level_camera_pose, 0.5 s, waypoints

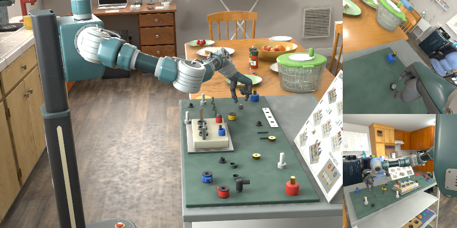R 259 690 1904, 0 100 0, 94 0 34, 17, tips 15 24 125, 15 70 125, 6 44 74, -10 40 66, -22 39 60. Base. Camera 1548, -2 36 93, 100 5 0
R565673726500600500594500534017t500500500i500500500m500500500r500500500l500500500 B500500500

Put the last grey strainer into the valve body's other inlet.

R565678726500600500594500534018l501500499 B501500500
